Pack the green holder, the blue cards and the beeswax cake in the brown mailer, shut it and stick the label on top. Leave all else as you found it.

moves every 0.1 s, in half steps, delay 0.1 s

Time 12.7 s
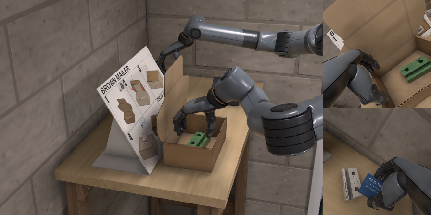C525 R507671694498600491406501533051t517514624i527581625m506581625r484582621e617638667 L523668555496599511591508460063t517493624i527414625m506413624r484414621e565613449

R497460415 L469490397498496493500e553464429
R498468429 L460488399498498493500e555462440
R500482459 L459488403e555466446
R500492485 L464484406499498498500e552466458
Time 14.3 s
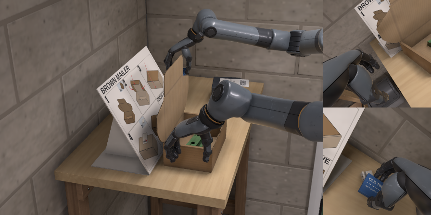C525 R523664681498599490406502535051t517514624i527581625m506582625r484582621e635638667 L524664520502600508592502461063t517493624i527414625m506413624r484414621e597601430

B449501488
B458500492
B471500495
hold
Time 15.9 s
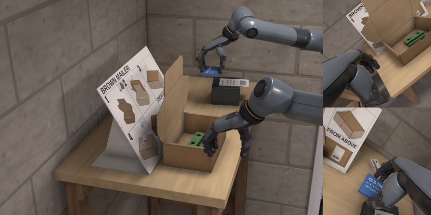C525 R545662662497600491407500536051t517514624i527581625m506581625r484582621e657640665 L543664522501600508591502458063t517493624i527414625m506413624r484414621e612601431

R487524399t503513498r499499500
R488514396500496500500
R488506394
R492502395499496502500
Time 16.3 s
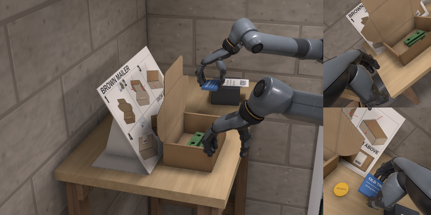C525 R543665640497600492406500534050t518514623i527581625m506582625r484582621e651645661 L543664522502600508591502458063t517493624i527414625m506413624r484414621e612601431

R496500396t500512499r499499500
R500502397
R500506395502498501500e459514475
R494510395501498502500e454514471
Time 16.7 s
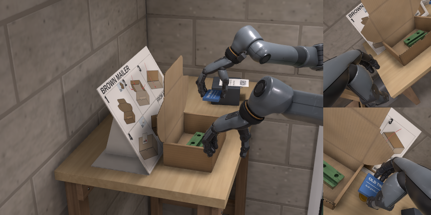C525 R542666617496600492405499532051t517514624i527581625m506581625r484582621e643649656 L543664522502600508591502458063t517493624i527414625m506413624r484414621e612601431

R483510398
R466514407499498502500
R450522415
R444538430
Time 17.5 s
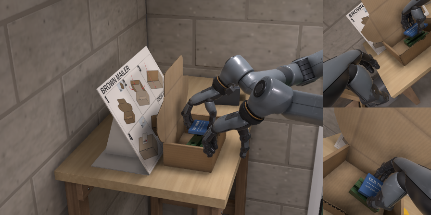C525 R527682588495600493405498531051t517514624i527581625m506581625r484582621e624656638 L543664522502600508591502458063t517493624i527414625m506413624r484414621e612601431

R498540499t501509499i500494499
R500522500t500503500i500498500m500499500
Rt500499500i500501500m500501500r500501500
Rt500499500i500501500m500502500r500502500
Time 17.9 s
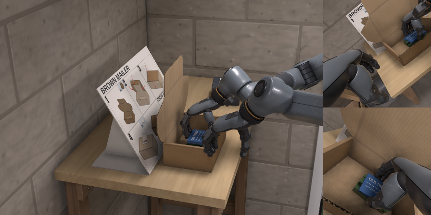C525 R527688588495600492405497531052t517513624i527582625m506582625r484582621e626657637 L543664522502600508591502458063t517493624i527414625m506413624r484414621e612601431

Rt500498500i500502500m500502500r500503500
Rt500498500i500503500m500503500r500503500
Rt500494500i501505500m500506500r499506500
Rt500493500i500505500
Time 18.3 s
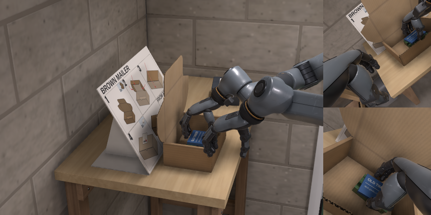C525 R527687588495600492405497531059t517510624i527585625m506586625r484586621e626657637 L543664522502600508591502458063t517493624i527414625m506413624r484414621e612601431

hold
hold
Ri500501500
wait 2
R502476501e494486507
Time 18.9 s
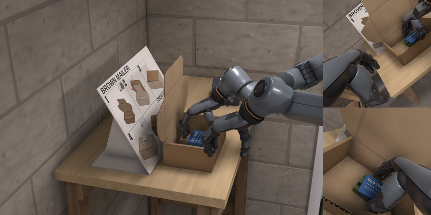C525 R527687588495600492405497531068t517505624i527589625m506589625r484589621e626657637 L543664522502600508591502458063t517493624i527414625m506413624r484414621e612601431

R507448504502502501500
R524428512
R542424523501504498500
R562440539501506498500
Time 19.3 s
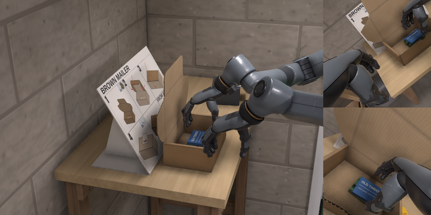C525 R532674590494600493405497532068t517505624i527589625m506589625r484589621e626654641 L543664522502600508591502458063t517493624i527414625m506413624r484414621e612601431

R575464554501508498500t500499500i500501500m500501500r500501500
R564486570502510499500
R542502583502514499500e557490544
R506520588501520496500
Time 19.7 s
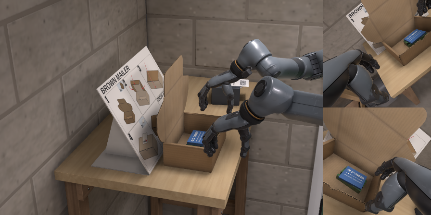C525 R545670605494600495408496540069t517504624i527590625m506590625r484590621e638653651 L543664522502600508591502458063t517493624i527414625m506413624r484414621e612601431

R479534588501522496500
R480552584501526496500
R491564574501528498500
R486558554502522501500
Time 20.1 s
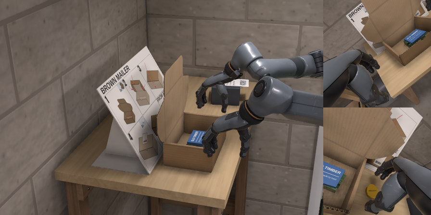C525 R541680623496600496417499556070t517504624i527590625m506590625r484590621e643654653 L543664522502600508591502458063t517493624i527414625m506413624r484414621e612601431

R473544532504514501500
R476540514
R487540503502502501500
R496526499
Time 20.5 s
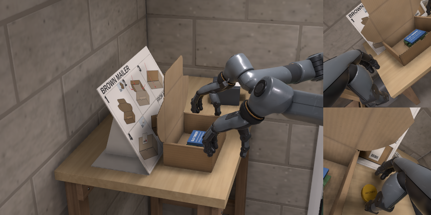C525 R537689627496600498421498561070t517504624i527590625m506590625r484590621e641656650 L543664522502600508591502458063t517493624i527414625m506413624r484414621e612601431

hold
hold
hold
hold
R504502501
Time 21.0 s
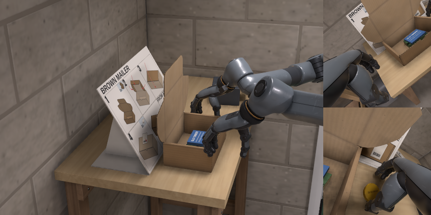C525 R537691627495600498421498561070t517504624i527590625m506590625r484590621e642656650 L543664522502600508591502458063t517493624i527414625m506413624r484414621e612601431

R506506502
R508506502
R508508500i500499500r500499500
R506508500t500505500i500497500m500499500e505498505
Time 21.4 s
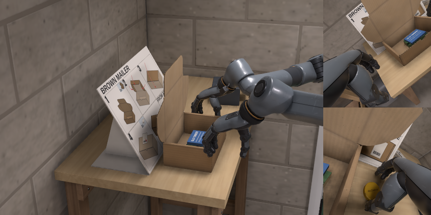C525 R538692628495600498421497561070t517504624i527590625m506590625r484590621e643657650 L543664522502600508591502458063t517493624i527414625m506413624r484414621e612601431

R502510501t500502500m500498500r500498500e503496505
R500510500t500503500r500498500
R500510500t500507500i500496500m500497500r500497500
R500510500t500501500i500499500m500499500
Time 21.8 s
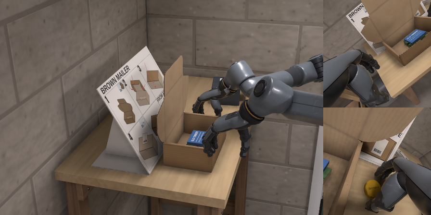C525 R538694628495600498421497561064t517507624i527587625m506588625r484588621e644657651 L543664522502600508591502458063t517493624i527414625m506413624r484414621e612601431

R500510500t500505500i500496500m500498500
R501510498t500497500i500501500
R501510498
R500500500
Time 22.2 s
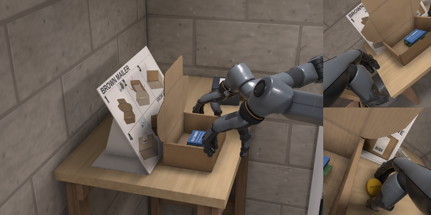C525 R538696627495600498421497561059t517510624i527584625m506586625r484586621e644657651 L543664522502600508591502458063t517493624i527414625m506413624r484414621e612601431

Rt500496500
hold
Rt500499500
hold
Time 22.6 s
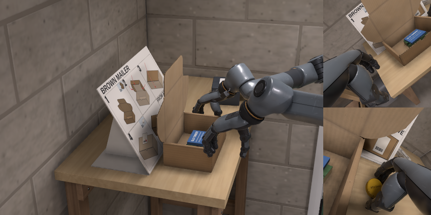C525 R538696627495600498421498561062t517507624i527585625m506586625r484586621e644657651 L543664522502600508591502458063t517493624i527414625m506413624r484414621e612601431

hold
Rt500501500i500498500m500498500r500499500
Ri500499500m500499500r500496500
Rt500506500i500496500m500498500
Rt501511500i500494500m500497500
Rt501514499i499492500m500496499
Rt500499500i500501500m500499500
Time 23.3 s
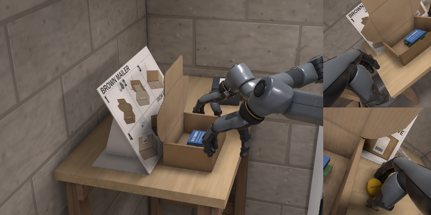C525 R538696627495600498421498561048t517516624i526579625m506582624r484583621e644657651 L543664522502600508591502458063t517493624i527414625m506413624r484414621e612601431

Rt499498500i500499500m500499500r500498500
Rt499498500m500494500r501493500
Rt500499500i500499500m500492500r501492500
Rt500505500i500498500m500499500r500495500
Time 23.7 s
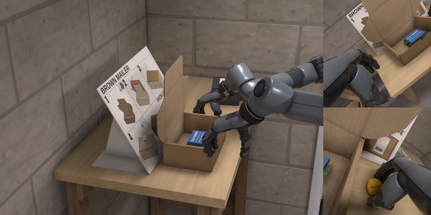C525 R538696627495600498421498561047t517515624i526579625m506577624r485577621e644657651 L543664522502600508591502458063t517493624i527414625m506413624r484414621e612601431

Rt501511499i500494500m500501500r500497500
Rt501515498i499492499m500500499
Ri499492499r500498500
Rt501512498i499491498m500496499r500497500
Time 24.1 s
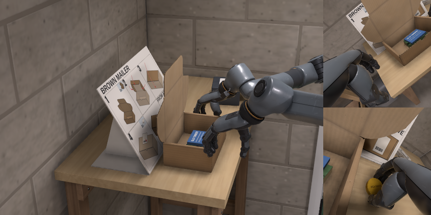C525 R538696627495600498421498561041t517520623i526577625m506578624r485574621e644657651 L543664522502600508591502458063t517493624i527414625m506413624r484414621e612601431

Rm500496500
Ri499491499
hold
hold
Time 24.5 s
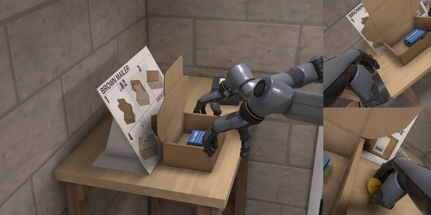C525 R538696627495600498421498561041t516520623i526577625m506577624r485571621e644657651 L543664522502600508591502458063t517493624i527414625m506413624r484414621e612601431

R502480501
R502454501
R505428497501500504500
R509412490502498507500
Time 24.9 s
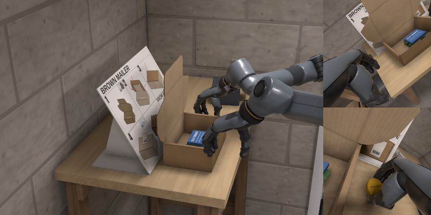C525 R539687627494600498421496561041t516520623i526577625m506577625r485571621e643655652 L543664522502600508591502458063t517493624i527414625m506413624r484414621e612601431

R507416467502492509500
R498432437502486509500e474488497
R487452416500484506500e457494483
R477468405499484502500e446500469
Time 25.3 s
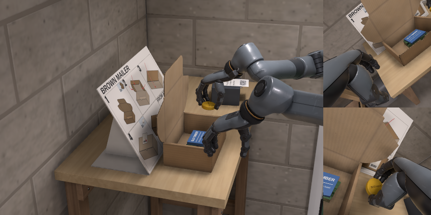C525 R538672615488599498417491554041t516520623i526577625m506577625r485571621e638653651 L543664522502600508591502458063t517493624i527414625m506413624r484414621e612601431

R472486402500486500500e443504458
R467500403498486499500e442504454
R465512404499486498500e443504448
R464520408499486498500e448502447
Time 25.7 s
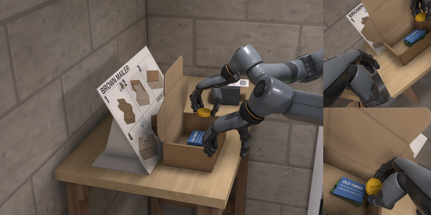C525 R532671594489599497411492545041t516520623i526577625m506577625r485571621e626654641 L543664522502600508591502458063t517493624i527414625m506413624r484414621e612601431

R462524408499482496500e451498448
R462528408502478494500e454496447
R467542419502478494500e465498452
R474558431499480496500
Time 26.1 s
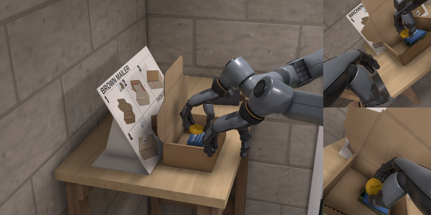C525 R524678575494600496405496532041t516520623i526577625m506577625r485571621e616653629 L543664522502600508591502458063t517493624i527414625m506413624r484414621e612601431

R484566457499486498500
R491566477501492498500
R496556491500496500500
R501542498t502510498i499492499m500497499
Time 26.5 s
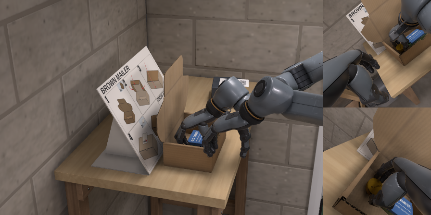C525 R522692568497600496403498525041t516520623i526577625m506577625r485571621e615656624 L543664522502600508591502458063t517493624i527414625m506413624r484414621e612601431

R502524501t501504500i500497500m500499500
Rt500499500i500501500m500501500
R500502500i500501500r500501500
Rt500499500i500502500m500502500r500503500
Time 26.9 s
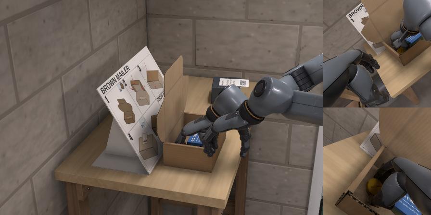C525 R522695568496600496403497525044t517518624i526578625m506578625r485571621e616657624 L543664522502600508591502458063t517493624i527414625m506413624r484414621e612601431

Rt500498500i500502500m500503500r500504500
Rt500495500i500504500m500505500r499506500
Rt500491500i501507500m500507500r499512500
Rt500492500i500505500m500504500
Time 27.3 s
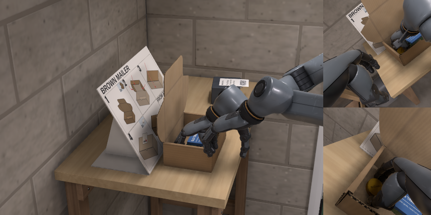C525 R522695568496600496403497525053t516513624i527583625m506583625r485579621e616657624 L543664522502600508591502458063t517493624i527414625m506413624r484414621e612601431

Rm500502500
hold
hold
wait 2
R499472502 L495502519500508500500t500495500i500505500m500504500r500504500
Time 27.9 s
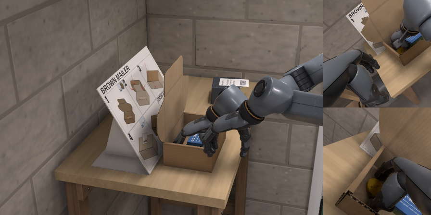C525 R522695568496600496403497525060t516508624i527585625m506585625r484586621e616657624 L543664522502600508591502458063t517493624i527414625m506413624r484414621e612601431

R501444504 L489504541500514500500t500489500m500510500r501510500
R500422506501498502500e486474515 L488504553499518502500t500495500i499505500m500510500
R501412511503500505500t500504500i500498500m500497500r500498500e483470516 L488504553499520502500t500496500i500505500m500505500r500505500
R502404515503500505500t500509500i499492500m500492500r501492500e485470517 L489510549499520502500t500497500i500505500m500503500r500502500
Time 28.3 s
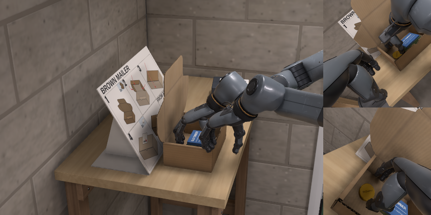C525 R522680569494600497403495524059t516509624i527585625m506585625r484585621e614653626 L540665532502600507585502447048t517486624i527420625m506423625r485423621e605603436

R504402517504500507500t500513500i499489500m500488500r501488500 L490516547499518502500i500504500m500501500
R503404519506500508500t500511500i499488500m500488500r501488500 L488514546499518502500t500498500i500501500m500502500
R505406522506500508500t500502500i500499500m500497500r501493500 L486508548499520502500t500494499i500504500m500502500
R503406528506500510500t501503499i500497499m500499499r501494499 L485500550501522502500t500499500i500501500m500501500
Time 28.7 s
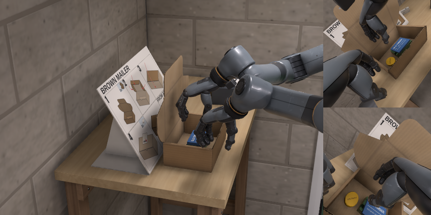C525 R522659574488599500404488524035t516521624i526573625m506572625r485572621e611647630 L538668542502600506576503435041t517482624i526424625m506425625r485423621e598606444

R503406530506500510500t500499500i500496500m500498500r500497500e489464518 L486500546501524502500m500499500
R501408529508500510500t500503500m500495500e487460517 L490512530501518502500
R499406529508500510500t500503500i500496500r500499500e488460515 L494528515
R495408528506500510500m500499500e487460509 L499524504500502500500
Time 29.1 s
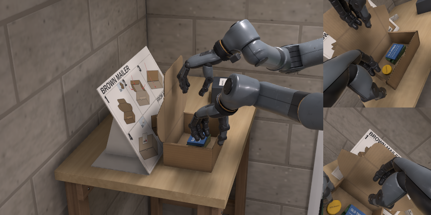C525 R522638580480598505405479523030t517522623i526569625m506569624r485569621e609639633 L535670549502600507567504426041t517482624i526424625m506424625r485423621e594608449

R488410530504500507500t501508499i500495499m500499500e486458507 L500508500
R472422538503500505500t500499500i500499500
R458442543503500503500t500504500i500498500m500498500
R452482543503500503500t499498500i500502500m500500501
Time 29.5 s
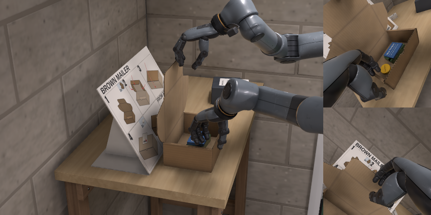C525 R517622588476597508406475522025t517526623i525567624m506568624r485569621e606630634 L535671549502600506567504426041t517482624i526424625m506424625r485423621e594608449

R457520538501498502500t500501500i500498500m500498500r500497500
R473538524t500503500i500496500m500495500r500495500
R487540511r500495500
R496528501
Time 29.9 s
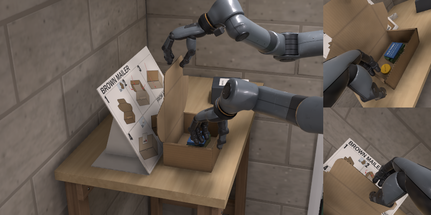C525 R510628594475597508406474522019t517529623i525563624m506564625r486565621e607632635 L535672549502600506567504426041t517482624i526424625m506424625r485423621e594608449

R501510498
Rt500505499i500497499m500498499
Rt500499500i500501500m500499500
Rt500503500i500498500m500498500r501494500 L500502500
Rt500501501i500498501m500496500r500495500 L500508500
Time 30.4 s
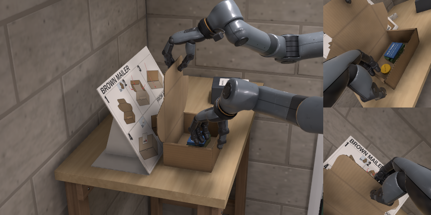C525 R510629593475596508406474521015t517531623i525562624m506562624r486563621e607633635 L535672549502600506567504426041t517482624i526424625m506424625r485423621e594608449

R499500502t500503501m500495500r500495500 L502514501
Rt500503500i500496500m500495500r500495500 L502514501
Rt500505500i499494500m500495500r500495500 L500512500
Rt500505500m500495500r500495500 L500512500
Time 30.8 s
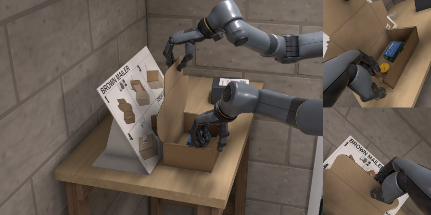C525 R510629594475596508406474522007t517534624i525558625m506557625r487556621e608633635 L535674549502600506567504426041t517482624i526424625m506424625r485423621e593610450

Rt500504500i499494500m500495500r500496500 L502512501
Rt500502500i500497500m500499500
R502500499t501510496i499494497m500498498r500496500
R504502499502500507500t502520492i499490495m500496497 L500502500
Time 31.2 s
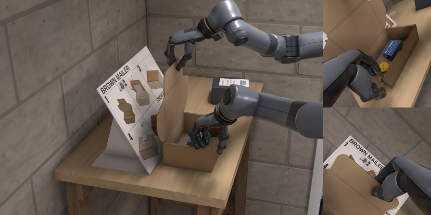C525 R510629594475596508406474522001t517536624i524554625m506553625r487552621e608633635 L535676549501600507567504426041t517482624i526424625m506424624r485423621e593611450

R509504498504500516500t503526488i499486493m500494496r500495498
R514504495508500525500t503524490r500494497
R517506496510500532500m500493497
R516512496512500534500e533526525
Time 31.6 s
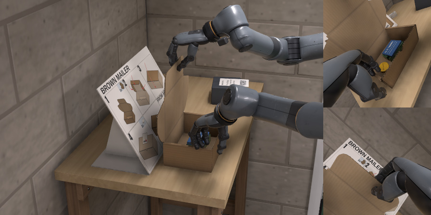C525 R512629593462592512410460520000t517539623i524553624m506553624r487551622e612637639 L535676549501600507567504426041t517482624i526424625m506424624r485423621e593611450

R514516495512500534500e533526523
R513522497510500534500e534528519
R511528499510500534500
R506534500512502534500 Lm500501501
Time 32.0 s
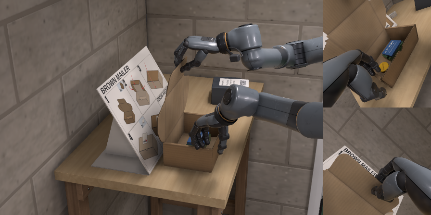C525 R515630592440578519424437516000t517539623i524554625m506553624r487552622e619643643 L536676549501600506567504426041t517482624i526424625m506424624r485423621e593611450

R504540499512502532500
R504544501510500532500
R502548501510500532500 Lm500501500
R502548501508500531500e524522504
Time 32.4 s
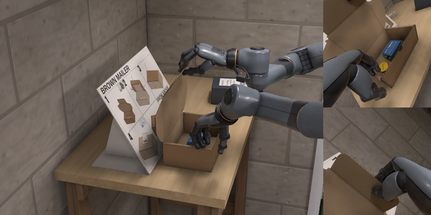C525 R517634592422558525443419509000t517540623i524554625m506553624r487552622e625649645 L536676549501600507567504426041t517482624i526424625m506424625r485423621e593611450

R502546501509500529500t503522490r500495498
R502544501508500527500
R502542501507500522500t502518493i499489496m500495498r500497499
R502540501505500514500t501506498i500496499m500498499r500499500
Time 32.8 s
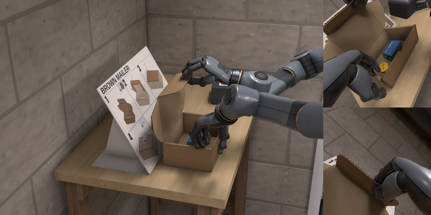C525 R518641591412537529462407504000t517539623i524554624m506553624r487551621e628652645 L536676549501600507567504426041t517482624i526424625m506425625r485423621e593611450

R501538502t500500499i500501500m500501500r500501500 Lm500499500
R501538502499500496500t500500499i500501500m500501500r500502500
R501538502496500491500i500499499m500499499r500500499
R499536504495500486500i500498499m500498499r500500499 Lm500499500
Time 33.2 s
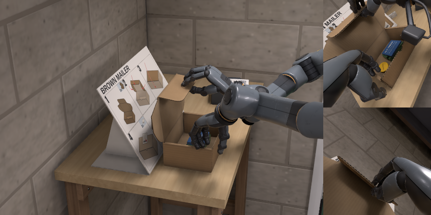C525 R519646591410533529466406502006t517535623i524558626m506558625r487553622e630654644 L536676549501600507567504426041t517482624i526424625m506425625r485423621e593611450

R499536504493500480500t500500499i500500498m500499498r500503499
R499528502492500475500t500495499i501506498m500504498r499511499
R504514501491500471500t500492499i501510498m500507497r498517499e501496504
R510490501490502466500t500492499i501509498m500505497r499513500e496490507
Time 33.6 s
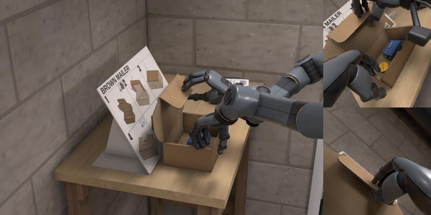C525 R520651591415546527454411506020t517529623i525564624m506567626r486560621e631655645 L536676549501600506567504426041t517482624i526424625m506424624r485423621e593611450

R515466498488502466500t500495500i501507499r499506500e490486506
R517452496489500464500t500500501
R516450496489500464500i500499502r500499500
R514448495488500466500i500497501m500498500
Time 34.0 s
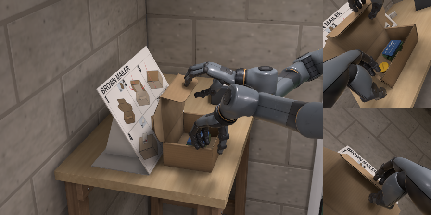C525 R524645590430568523433427513032t517523624i526572623m506571623r485570621e628651645 L535676549501600506567504426041t517482624i526424625m506425624r485423621e593611450

R512446495490500466500t500501500i500496501m500498501 L499500502m500498501
R516446494490500466500m500498501 L500488500e498486499
R523450491491500471500 L500474500
R525458492491500477500 L500466500m500500499
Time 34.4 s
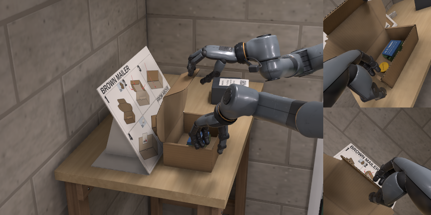C525 R528634589449584516417447518028t517525624i526569625m506569624r485569621e621646643 L535674549501600506567504426042t517482624i526424625m506423625r485423621e593609450

R520470493494500482500 L502468501m500501500
R509482496 L499478502m500501500
hold
hold
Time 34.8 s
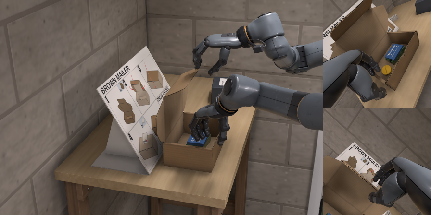C525 R532629587458590513412456519027t517525624i525569625m506569624r485569621e618644641 L535669549501600506567504426041t517482624i526424625m506424625r485423621e594607449

L500500500
R501498504498500499500 L498496499502498501500t500497500i500502500m500503500r500503500
R501490521487500495500 L484480504505490495500t500495500i500505500m500505500r500505500
R499482543476500490500 L469464507509480490500t500495500m500506500r500505500
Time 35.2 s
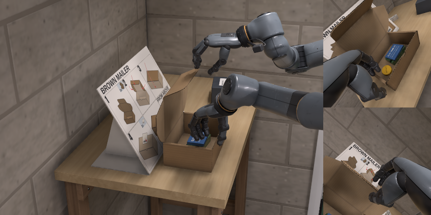C525 R532629588459590512412457520027t517525624i525569625m506569624r485569621e618644641 L535668549502600507568504427039t517481624i526425625m506425625r485425621e593606450

R499484562470498488500e525504523 L459450506511476488500t500495500i500505500m500505500r500505500
R496492571470498490500e534510527 L455442499513476489500i500501500m500501500
R494502573471498492500 L455438490515478489500t501489498i500506499m500503499
R490510570472498495500 L456438485515480489500t500497499i500502499m500502499
